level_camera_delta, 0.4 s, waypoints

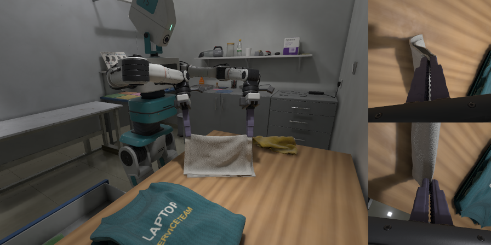R 9 322 827, 9 91 -40, -11 -39 -91, 4. L 272 322 804, -8 92 -39, -7 -40 -92, 4. Base. Camera 1299, -1 31 95, 100 3 0

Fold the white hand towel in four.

R505543551504500499496 L505543552505501501496 B500500500
